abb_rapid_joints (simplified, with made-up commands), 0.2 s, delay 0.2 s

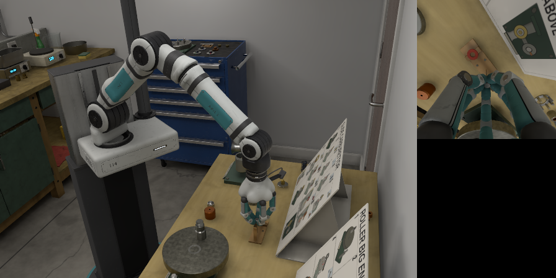R joints -21 40 89 0 51 76, 616 217 72, 0 0 -100, 58 -82 0, 11, tips 0 -11 146, 12 -4 146, 10 11 147, -10 11 147, -12 -3 147. Torso joints 675. Base. Camera 1330 -375 831, -75 47 -46, 56 83 -7
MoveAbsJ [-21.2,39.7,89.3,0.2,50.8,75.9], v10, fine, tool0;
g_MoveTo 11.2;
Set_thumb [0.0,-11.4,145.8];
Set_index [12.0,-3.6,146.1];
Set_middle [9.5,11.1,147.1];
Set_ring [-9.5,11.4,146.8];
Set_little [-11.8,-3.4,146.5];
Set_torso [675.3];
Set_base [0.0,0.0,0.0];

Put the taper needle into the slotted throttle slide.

MoveAbsJ [-21.2,36.1,88.6,0.3,55.1,75.8], v200, fine, tool0;
g_MoveTo 0.0;
Set_thumb [0.0,-7.3,143.6];
Set_index [5.7,-1.8,142.6];
Set_middle [2.0,5.6,142.5];
Set_ring [-2.6,6.3,142.7];
Set_little [-4.9,-1.9,142.7];
